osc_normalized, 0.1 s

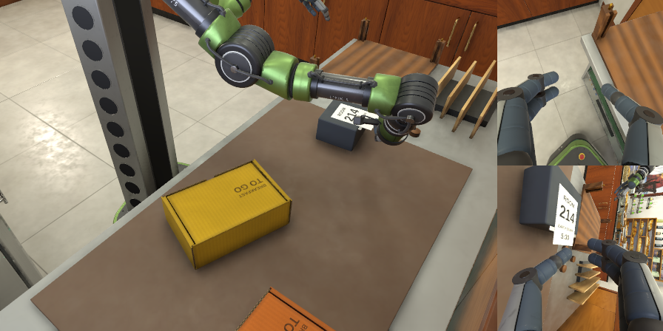R 668 -94 158, -26 87 -42, -12 41 91, 21, tips 0 -20 146, 12 18 147, -12 18 147. L 406 533 132, 45 39 -80, 70 -72 4, 59, tips 0 38 145, 12 -37 147, -12 -37 147. Base. Camera 623 -949 733, -24 69 -68, 95 32 0

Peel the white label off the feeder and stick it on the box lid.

[-0.002, -0.008, -0.143, 0.000, 0.000, 0.000, 0.66, 0.000, 0.000, 0.000, 0.000, 0.000, 0.000, 0.000, 0.000, 0.000, 0.000, 0.000, 0.000, 0.000, 0.000, 0.000, 0.07, 0.000, 0.000, 0.000, 0.000, 0.000, 0.000, 0.000, 0.000, 0.000, 0.000, 0.000, 0.000]
